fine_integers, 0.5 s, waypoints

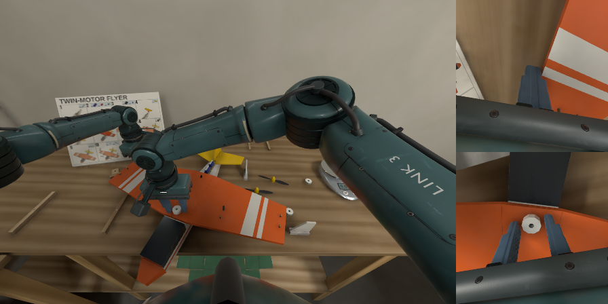R 373 148 88, 2 -3 -100, 1 100 -3, 34. L 591 338 65, 1 0 -100, -99 15 -1, 0. Base. Head 0 38. Camera 116 0 493, 79 0 -62, 0 -100 0
37295,14819,8835,101,31189,-440,3448,59142,33769,6505,-20417,23828,-97,0,0,0,0,-4,6626

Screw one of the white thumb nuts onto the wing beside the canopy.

37347,15042,8903,-17801,25745,-416,3448,59145,33776,6518,-20418,23827,-95,48,1,9,2,-4,6626
